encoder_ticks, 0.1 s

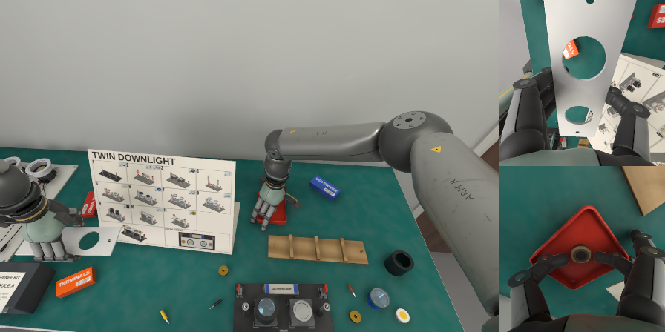R joints 84 9 -121 68 -58 6 13, 576 -79 815, 0 0 -100, -76 64 0, 34, tips 0 -28 129, 23 78 145, 0 24 130, -23 78 145. L joints 117 81 -129 118 -77 -2 -55, 388 438 962, -1 0 -100, 100 0 -1, 48, tips 0 37 144, 23 -28 146, 0 -28 146, -23 -29 146. Torso joints 806. Base. Head 0 48. Camera 134 2 1531, 67 0 -74, 0 -100 0
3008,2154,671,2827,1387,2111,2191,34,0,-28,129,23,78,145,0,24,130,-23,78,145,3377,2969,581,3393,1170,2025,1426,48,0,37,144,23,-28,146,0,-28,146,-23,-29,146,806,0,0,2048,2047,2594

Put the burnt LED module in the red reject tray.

3013,2156,673,2834,1383,2110,2193,35,0,-29,129,23,78,145,0,23,130,-23,79,145,3377,2970,581,3394,1169,2025,1427,33,0,27,143,23,-24,145,0,-22,145,-23,-24,146,806,0,0,2048,2046,2593
